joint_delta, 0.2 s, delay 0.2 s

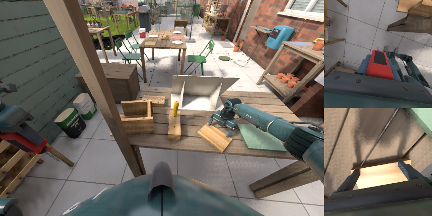R joints 57 38 -74 52 -107 71 -120, 544 -355 30, 0 0 -100, -73 -69 0, 110. L joints 110 96 -97 128 -83 101 -147, 293 399 321, 0 -2 -100, 1 -100 2, 42. Torso joints 481. Base. Head 0 44. Camera 108 3 633, 72 0 -69, 0 -100 0

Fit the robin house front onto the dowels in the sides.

R489487480500505479323501 L501492501496503502505490 T499 B500500500
